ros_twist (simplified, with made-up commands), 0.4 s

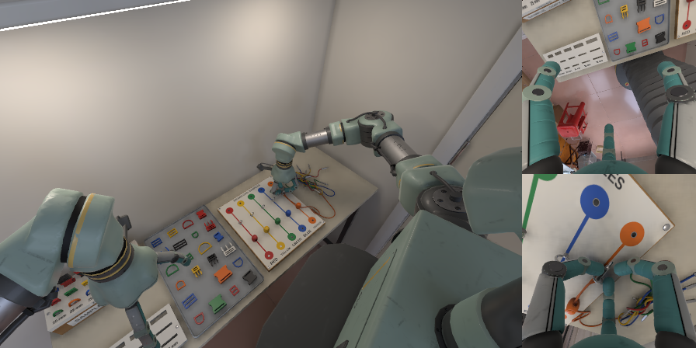R 480 -388 781, 0 0 -100, -9 -100 0, 17, tips 0 -16 133, 14 8 133, -15 8 133. L 404 171 1071, 0 0 -100, 0 -100 0, 142, tips 0 82 147, 71 -41 147, -71 -41 147. Base. Camera 159 149 1537, 43 -54 -73, -78 -62 -1

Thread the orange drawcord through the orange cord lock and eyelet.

right_twist: {linear: {x: 0.001, y: 0.000, z: -0.004}, angular: {x: 0.00, y: 0.00, z: 0.00}}
right_gripper: {position: 0.016}
right_thumb: {thumb_x: 0.000, thumb_y: 0.005, thumb_z: 0.000}
right_index: {index_x: -0.004, index_y: -0.003, index_z: 0.000}
right_middle: {middle_x: 0.004, middle_y: -0.001, middle_z: 0.000}
left_twist: {linear: {x: 0.000, y: 0.000, z: 0.000}, angular: {x: 0.00, y: 0.00, z: 0.00}}
left_gripper: {position: 0.142}
left_thumb: {thumb_x: 0.000, thumb_y: 0.000, thumb_z: 0.000}
left_index: {index_x: 0.000, index_y: 0.000, index_z: 0.000}
left_middle: {middle_x: 0.000, middle_y: 0.000, middle_z: 0.000}
cmd_vel: {linear: {x: 0.000, y: 0.000}, angular: {z: 0.000}}
